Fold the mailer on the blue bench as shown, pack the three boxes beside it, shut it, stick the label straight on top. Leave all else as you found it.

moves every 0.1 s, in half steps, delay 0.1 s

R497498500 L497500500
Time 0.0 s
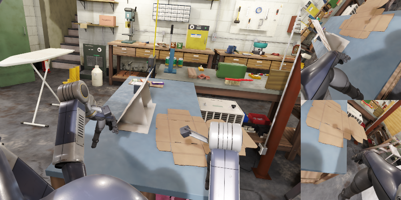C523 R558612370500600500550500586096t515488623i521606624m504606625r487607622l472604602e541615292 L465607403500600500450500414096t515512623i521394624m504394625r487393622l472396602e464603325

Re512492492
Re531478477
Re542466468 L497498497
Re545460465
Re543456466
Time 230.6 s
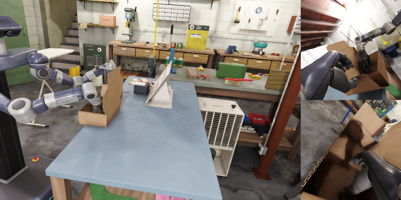C523 R434641505506600500521499598089t515494625i521597626m504598625r487600621l472599605e363607445 L431609572511572431490570571026t516470622i521430624m504426625r488427622l473425609e363630619

L491570549496488499500t499511502i500496501m500500501
L485582514497490500500
L482584481500494500500e458558481
L485562465i501498500e468542482
L491530465500500500500e484526485
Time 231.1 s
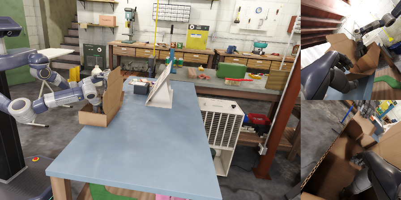C523 R434641505506600500521499598089t515494625i521597626m504598625r487600621l472599605e363607445 L428628578517570430484572568037t515479624i521427625m504427626r488426622l473424609e352642618

L494504465497504500500e499512489
L496488459494510500500e512502489
L497476452493514499500i500501500e521496489
L497472446491516498500e525496487
L495476445493516499500e525498484
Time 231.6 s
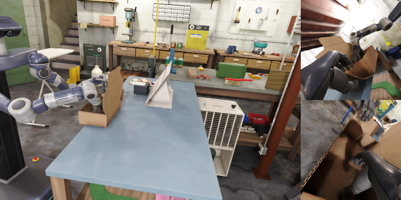C523 R434641505506600500521499598089t515494625i521597626m504598625r487600621l472599605e363607445 L426627566512566426490575566038t515480624i521427625m504427626r488426622l473424609e353645614

L497484444494514500500e522498485
L495492445496510499500
L497504446500510500500
L499514456503510503500m500501499r500502500
L501524466507508504500t501494500i499502500m500502499r500506500
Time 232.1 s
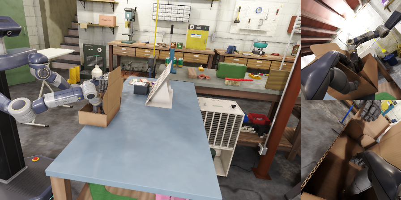C523 R434641505506600500521499598089t514494625i521597626m504598625r487600621l472599605e363607445 L425622554505564423499577564038t515481624i521427625m504427626r488426622l473423609e358644611

L504530474512508505500t501491499i499504499r500499500
L506522481514508505500t500500501i500499500m500499500r500498500
L504528477520508507500
L507534474526508510500t499505501
Rt501503501 L506538473525508511500l499501500
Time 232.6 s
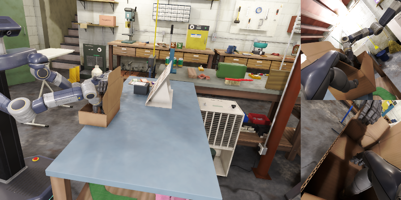C523 R434641505506600500521498598089t513493624i520597626m504598625r487600621l472599605e363607445 L425623551502573431503569573036t515478625i521427625m504427625r488427622l473424609e362641611

Rt502505501i501500500m500500501 L504538474521506513500
L504536477513506512500
Rt503509502i501499500 L503534481509504511500
Rt503508502 L502532483l501501500
Rt503506501i501500500
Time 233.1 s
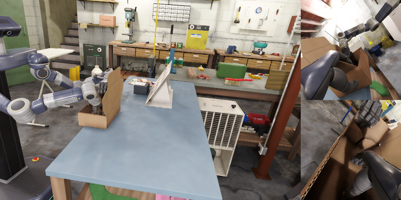C523 R435641504506600501521498598091t513491624i520597626m503597625r487600621l472599605e363608445 L425625550499579439502561579038t515480625i521427625m504427625r488426622l471424609e365637612

Ri501501500
Rt502505501 Lm500501500
Ll501500500
Rm501502501
Rt502504502i500501500 L501510496t500508499i500492500m500492500r500494499l501494500
L501502501501502501500m500490500r500492499l500489500
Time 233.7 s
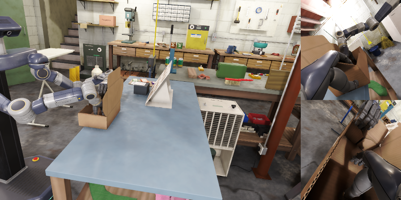C523 R435641504506600501521498598092t513491623i521598626m503597625r487600621l472599605e363608445 L425627548497579439502561579038t515480625i521426625m504426625r488425622l473424609e365638611

Rt502504501 L500492508500500500500t500507500r500492499l500492500e499490510
Rt502504501 L499480513499498499500m500498500r500497500
Rt502507501i500499500m500501500 L498468520
L499458526501500499500
Rt502506502i500499500 L499452531
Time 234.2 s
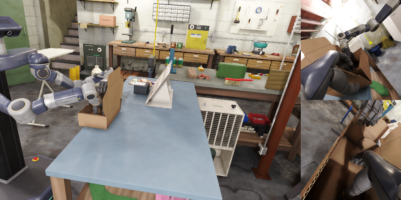C523 R435641504506600501521498598092t513491624i521598626m504597625r487600621l472599605e363608445 L425623551498579439502561579054t515488625i521419625m504417625r488417621l473415609e365636613

Ri501500500 L499450531500500500500
Rt502505501m500501501 L499446531
Ri500501500 L498444533e508460518
Rt502506501i500500501 L497448530
Rt502505501 L498458523
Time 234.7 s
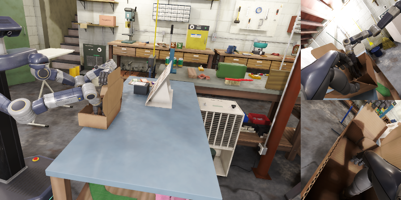C523 R435641504506600501521498598091t513491624i521598626m504597625r487600621l472599605e363607445 L425608560499579439503561579055t515488625i521419625m504418625r488417621l473415609e367627617

L498474514
Ri500501499 L499490507
Rt502504501
hold
L500500497
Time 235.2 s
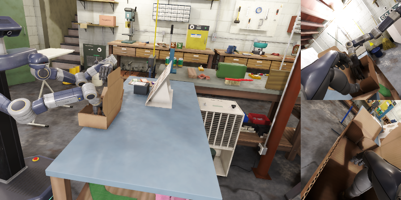C523 R435641504506600501521498598092t513491623i521598626m504597625r487600621l472599605e363608445 L425602564499579439502561579054t515488625i521419625m504418625r488417621l473415609e368622619

R497516500m500502501 L508498509t500498500i500501500r500505500l500505500
R497506500499500501500 L520496534t501489499i500505500m500503500
R501496493 L529496561499498499500t500496500i500503500r500503500l500502500
R503490481 L533496580497496500500t500491499i500505500m500503500r500501500l500501500e508458509
R503494476 L521500588496490499500t501481496i499511499m500507499e498466517
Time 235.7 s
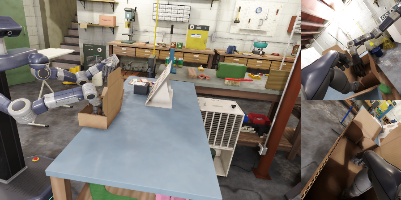C523 R435641504506600501521498598091t515493624i521598625m504599625r487600621l472599605e363607445 L429601571499579439502561579045t515481624i521422625m504420625r488421621l473420609e370619619

R502502477499502501500t500499500i500501500 L503510583491484498500t500502500i500501500m500502500e477498520
R498512485t500499500 L493526550487478496500i500497500
R497520495 L487542502484472497500
R498524496 L488552457484470497500
R498524493m501500500 L493558430484470497500
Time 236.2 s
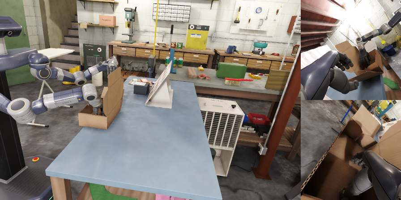C523 R436641500505600500521499598091t515494624i521599625m503599625r487600621l472599605e362607444 L431606587512572432490569571043t515482624i521423625m504423625r488422621l473420609e362624623

L497560417484472497500e439606457
Rt501501500 L494560414484474497500e439596448
R498524493499500501500 L492538425490484499500
Rm501500501 L495504442500502500500
L502478456509518502500
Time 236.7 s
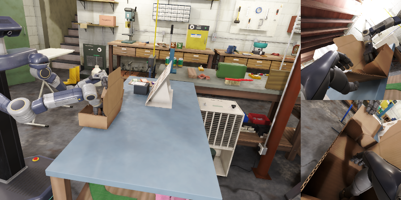C523 R436641500506600500522499598091t515494624i521600625m504600624r487600621l472599605e363607444 L430621566531562428476579557045t515483624i521423625m504423625r488422621l473420609e347650612

L505462461514528505500
Rm501499502 L505454459514532505500
L506450452513532504500
Ri501499500m501499502 L505452446507526501500e563440495
Rt500502501i500499500 L506456439500522500500e552456484
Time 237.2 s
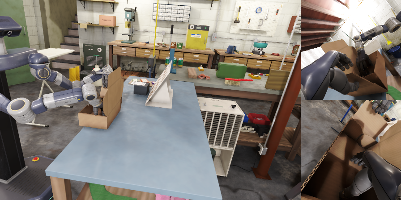C523 R436641500506600500522499598091t515494624i521600625m504600625r487600621l472599605e362607444 L430611554511571430489571570046t515484624i521423625m504423625r488422621l473420609e363637614

L508464434497516500500e543472476
L509474436497508500500e533484475
Ri500501500 L509488439e523494477
L505502440499502499500e516502476
L501514442
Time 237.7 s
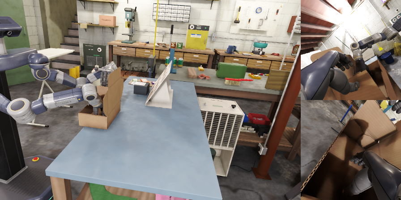C523 R436641500506600500522499598090t515494625i521599625m504600625r487600621l472599605e362607444 L432603538502570429498571570046t515484624i521423625m504423625r488422621l473420609e374629609

L497526446500502500500t499498500
L496536456
L497544465503500500500
L496546475506500500500
Rt500502500 L496546483508500500500t500499500
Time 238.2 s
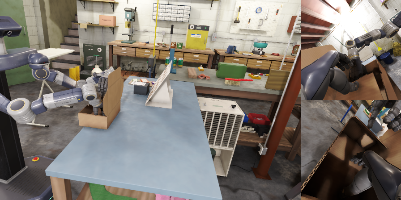C523 R436641500506600500522499598091t515494625i521600625m504600625r487600621l472599605e362607444 L432610525501571429499571571045t515483624i521423625m504423625r488422621l473420609e375633603

L498540490510500501500e495504503
L501532496510500501500
L501520499508500500500t500502500
L500510500
Rm500498501 Lt500503500
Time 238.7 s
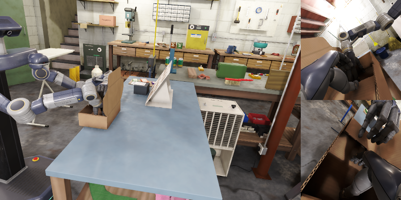C523 R436641500506600500522499598091t515494624i521600625m504600625r487600621l472599605e362607444 L432620523501576436499564576043t515481624i521423625m504423625r488422621l473420609e374635603

hold
L500496500t500504500
L499488501497500500500
L498470509492500500500t500504500
L495450520487498499500
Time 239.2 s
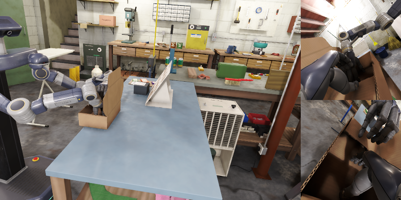C523 R436641500506600500522499598091t515494624i521600625m504600625r487600621l472599605e362607444 L431619523501576435499565576045t515483624i521423625m504423625r488422621l473420609e374635604

L495442539490496499500
L498448560494494500500e490482532
L500464575497490500500t501502501
L502482582500490500500
L502494585501490501500t501500501
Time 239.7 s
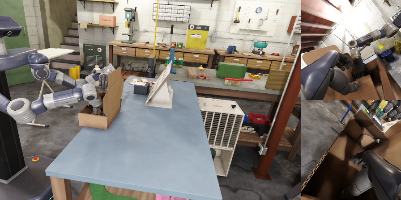C523 R436641500506600500522499598091t515494624i521600625m504600625r487600621l472599605e362607444 L431606537505571430496570571047t515485624i521423625m504423625r488422621l473420609e371632610

Rt500503501 L503506586501490501500e473498530
L502524582500490500500t500498499e468506527
L500540575499490499500t500498499
L499548564497490500500
L501542549497492500500
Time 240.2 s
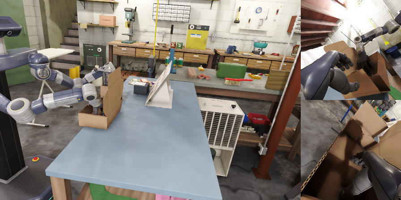C523 R436641500506600500522499598091t515494625i521600625m504600625r487600621l472599605e362607444 L432610560512571430489571570046t515484624i521423625m504423625r488422621l473420609e363634617

L499528531
L499514510500498500500
L500504500
Rt500503500 Li500502500
Li500502501
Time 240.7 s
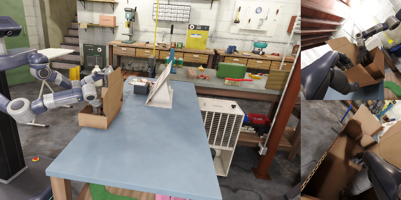C523 R436641500506600500522499598091t515494625i521600625m504600625r487600621l472599605e362607444 L432616568515569430486572568046t515484624i521422625m504423625r488422621l473420609e359638617

Rm501498501 L500498503t500499500i500500501r500506500l500505500
L498494514t500493500i500503500m500502500
L494510522500498500500
L487542523500492500500t500491499i500505499m500503500r500501500l500501500e468524503
Rt500504501 L485562516500490500500t500495499m500503499r500503500l500503500
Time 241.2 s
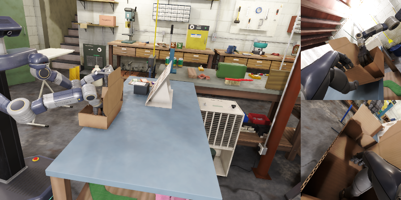C523 R436641500506600500522499598091t515494624i521600625m504600625r487600621l472599605e362607444 L431617571515570430485572568040t515479624i521424625m504424625r488427621l473425609e358638617

L488562505501492501500t500496500i500504500m500504500r500504500l500504500
L493546496501496501500t500505501i500500501m500501500r500499500l500499500
Rm500497501
L499504499
hold
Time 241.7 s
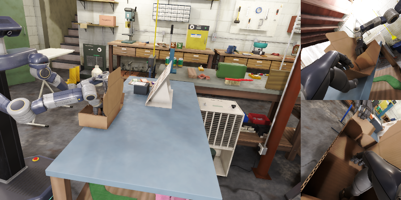C523 R436641500506600500522499598091t515494624i521600625m504600625r487600621l472599605e362607444 L429630573519570431481572567035t515478624i521427626m504427625r488428621l473426609e350646615

hold
hold
L501482499
Rt500505501m501497501 L500464500
L500448503
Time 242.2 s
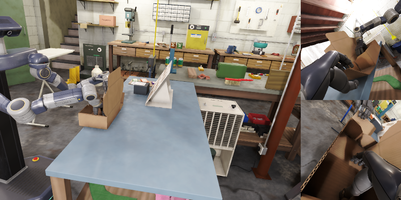C523 R436641500506600500522499598091t515494624i521600625m504600625r487600621l472599605e362607444 L429628573519570431481572567037t515480624i521427626m504426625r488426621l473424609e351645616

L502436504e514468520
L502432507e517462523
L501434511e518464519
L502446513e515470513
L500462508e510478509
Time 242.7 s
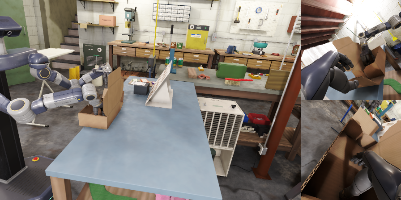C523 R436641500506600500522499598091t515494624i521600625m504600625r487600621l472599605e362607444 L429612576519570431481571567037t515480624i521427626m504426625r488426621l473424609e355636621

Rm501496501 L500480503
Rt499505502
hold
hold
L499520510500496500500
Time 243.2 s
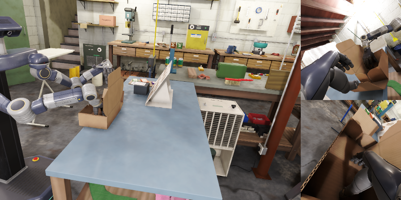C523 R436641500506600500522499598090t515494625i521600625m504600625r487600621l472599605e362607444 L429606577519570431481572567037t515480624i521427626m504426625r488426621l473424609e357633622

Rm500496502 L498546523500494500500
L497568530501490499500
Rt500504500 L497582530503486500500e460540491
L498590514501486501500e455546484
L495588493501486501500
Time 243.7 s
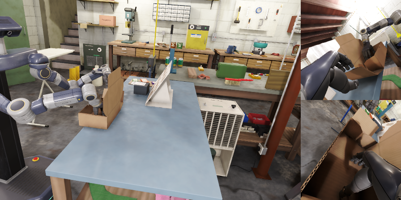C523 R436641500506600500522498598090t515495625i521600625m504600625r487600621l472599605e362607444 L429620583524570433476571566037t515480624i521427626m504426625r488426621l473424609e350641620

Rt500505500m501496501 L494568471503488500500
Rt500505500 L493542459503490500500
L495512461500496500500
L497488468500504500500
Rt500505501 L499474465500514500500
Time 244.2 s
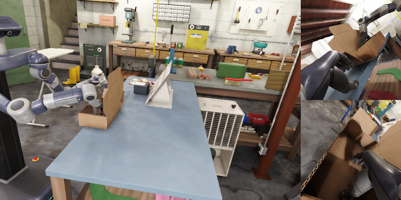C523 R436641500506600500522498598091t515494624i521600625m504600625r487600621l472599605e362607444 L428636577531571436470571564038t515480624i521427626m504426625r488426621l473424609e341652613

L500476470499514499500
hold
Rt500506502
hold
R499500499500500500500m500495501
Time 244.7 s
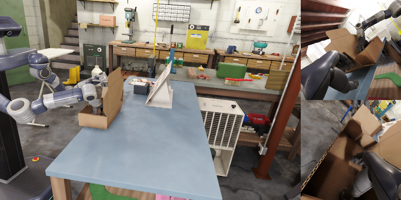C523 R436641500506600500522498598091t515494624i521600625m504600625r487600621l472599605e362607444 L428632572526570434475571566037t515480624i521427626m504426625r488426621l473424609e345650613

L500500497
hold
Rt499503501m500499500
Rt500502500m500501500
R497510497t500501500 L498488485499508499500
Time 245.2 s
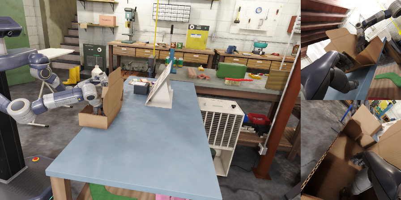C523 R436641500506600500522499598086t515497625i521600625m504596626r487600621l472599605e362607444 L428632571526570434475571565037t515480624i521427626m504426625r488426621l473424609e345651613

R495522493499500501500 L498472458496522499500
R494530492t501500500m500502500 L497468444493528499500i500500499
Rm501502500 L498476445493524499500
Rt502499500m501503500 L500486449493520499500
Rm502503500 L501492450493518499500i501498500
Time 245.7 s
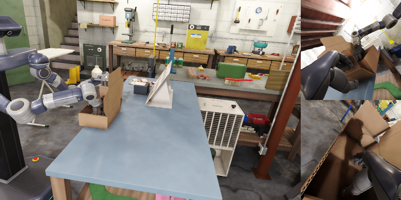C523 R436641500506600499522499598086t513497625i521600625m503597625r487600621l472599605e362607444 L427626561515567427487574565037t515480624i521428625m504426625r488426621l473424609e353647612

Rt503498500m502504500 L500494455493514499500e521494489
L499496462496510499500
Rt503497500m502504501 L499498475499508499500
Rt504496499i500499500m501504501 Li500499501
Rm501504501
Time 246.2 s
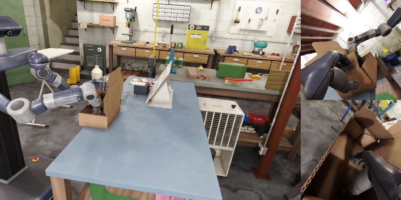C523 R436641500506600499522500598087t513497625i521600625m504599625r487600621l472599605e362607444 L427624551506563422496578563038t515480624i521427625m504426625r488426621l473424609e358646609

Rt504495499
Rt505495499
L500500492
Rt505494499 L499500483503502500500i499499500
Rm501504501 L499502475506504500500
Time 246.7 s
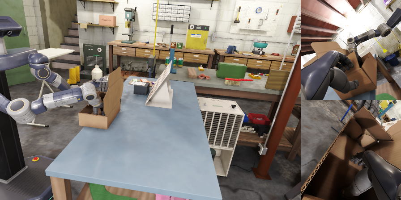C523 R436641500507600500522499598090t515495624i521599625m504599625r487600621l472599605e362607444 L427624550505563422496578563038t515480624i521427626m504426625r488426621l473424609e358646609

Rt504496500 L498504469507506501500
L498508469510508501500
Rt504498500m500504501 L500510479516506501500
L501512484519506503500i501500500
Rt503498499m500505501 L501512487520506505500i501501500m500500501
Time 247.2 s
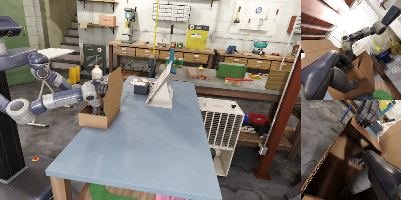C523 R436641500507600500522498598091t516493625i521599625m504599625r487600621l472599605e362608444 L426626544501571429500571571038t515480624i520426626m504426625r488426621l473424609e362644608

Rt503499499 L499510489520504505500m500501501
L500508492517502505500
L500508494511502502500
Lm500502500
Rt503500500m500504501
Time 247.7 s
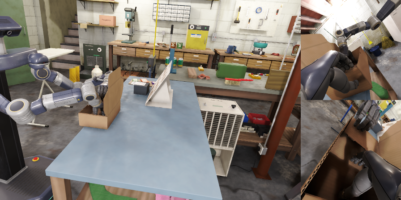C523 R436641499507600500522498598092t515493624i521599625m504600625r487600621l472599605e362608444 L426628543496580440500561580038t515480624i521427626m504426626r488426621l473424609e366639609

hold
Rt503500501
Rt502501501 L501504496506500500500
L501504496511502499500i499500500e508484509
L503506494520502496500i499500499m500502500
L504510493525502493500
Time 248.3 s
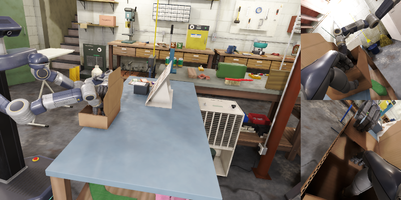C523 R436641500507600500522498598091t515493624i521599625m504600625r487600621l472599605e362608444 L426628542497583444502556583038t515480624i521427626m504426625r488426621l473424609e367637610

L504512490531504493500m500503500
Rt503501500 L504512490532502491500
L502512491533502490500
L502512491535502488500i500500501
Rt502502501 L500514492532500488500e513468506
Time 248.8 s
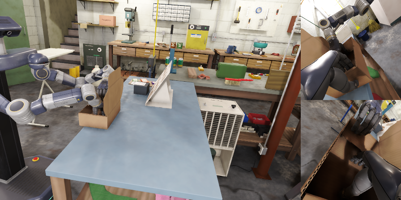C523 R436641499507600500522498598091t515493624i521599625m504600625r487600621l472599605e362608444 L427630541504595470508530595037t515480624i520427625m504427625r488426621l473424609e372629611

Rm500503501 L501516493528500487500i501500501e509472508
L501516496523500486500
L500516497519500488500m501500500
Rm500503500 L499516499514502491500
L497518497508502494500m500499500
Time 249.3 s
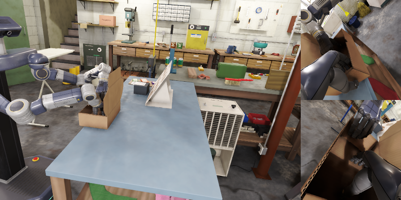C523 R436641499507600500522498598091t515494625i521599625m504600626r487600621l472599605e362608444 L427634540516598491511507599037t515480624i521426626m504428625r488426621l473424609e374622613

L494516497504502496500m500499500
L496512499503500497500
Rt502502500m500502501 L497508500m500499500
L499504499501500499500i500501499
hold
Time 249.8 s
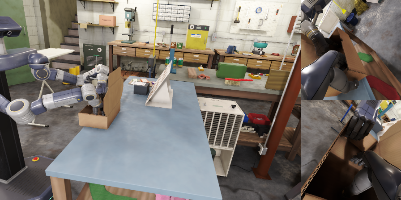C523 R436641499506600500522499598091t515494624i521599625m504600625r487600621l472599605e362608444 L426636540519598494512504599038t515480624i521426626m504427625r488426621l473424609e374623613

Rt502503500m501502501 L500502500
hold
Rt502503501 Lt500495500i500499500m500504500r500504500l500505500
L500502503
Rt502504501m500501501 Lt500495500m500499500r500504500l500505500
Rt502504501 L500502503t500494499i500504500m500502499l500501500
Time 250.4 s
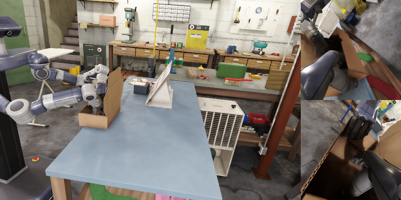C523 R436641499506600500522499598091t515493624i521599625m504600625r487600621l472599605e362608444 L426637540519598494512504599035t515477625i521425625m504427625r488429621l472428609e373624613

R497528495 L502502504t502481495i500510499m500506498
L502502504t503469489i499517497m500511497r500504499
L502500504t503469488i499517496m500511497r500504499
L499498501t503471488i499517495m500511497r500504499l500502500
Rt502505501m500501501 L500498500t503472488i500518495m500512497l500504500
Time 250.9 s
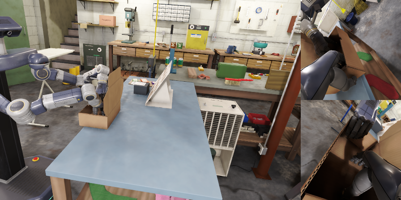C523 R436641499506600500522499598091t515493624i521599625m504600625r487600621l472599605e362608444 L427637542519598494512503599021t515468623i521431625m504432624r487432621l472429609e373624614

L500498500r500503500l500504500
Rm500500502 L500498503t504471487i500518494m501512496l500504500
Rt502505502 L500496503t504470487i499517495m501511497r500503500l500503500
L499494501t503472488r500503500l500503500
L499494501
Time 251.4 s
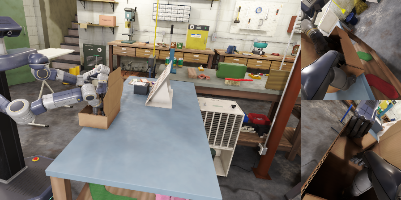C523 R436641499506600500522498598091t515493624i521599625m504600625r487600621l472599605e362608443 L427637543519598494512503599011t516463622i521437624m505437624r487436621l472435609e372624614

Rt502506501 L499492499t503474488i499513495m500509497r500503500l500503500
Rm500501501 L500492497i499513495m500509497l500503500
L500494497r500503499l500503500
L500498494t502475488i500514495m500510497r501503499l500503500
L500500494500500500500t503474487i500514495m500510496
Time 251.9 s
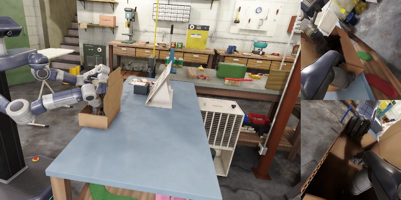C523 R436641499507600500522498598091t515494624i521599625m504600626r487600621l472599605e362608443 L427637544519598494512503599003t516460622i520441623m505441624r487439621l472439609e372624614

L500500494
Lt503473486l501502499
Rt502506501
Rm500500501
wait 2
R498514496t500511500i500491500m500492500r500490500l500495502
R497496497t500514500i500488500m500488500r500487500l500492504
R498474509503500503500i500489500m500488500
R496452523507500501500t500505500i500495500m500495500l500494502 L497500497
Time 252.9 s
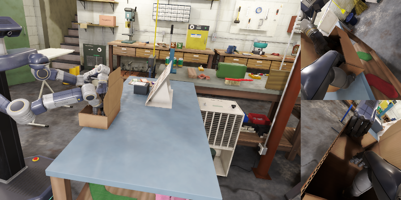C523 R436641499505600500522499598078t515501624i521592625m504595625r487592621l472595607e362607444 L427637543519598494513504599003t516460622i521442624m504441624r488440620l472440609e372624614

R494446543508500500500t500502500i500499500 Lt502474487
R496452558511502499500i500499500m500497500e510478528
R506458562511502499500e512474540
R513460560511502499500e514470550
R516460560514502499500
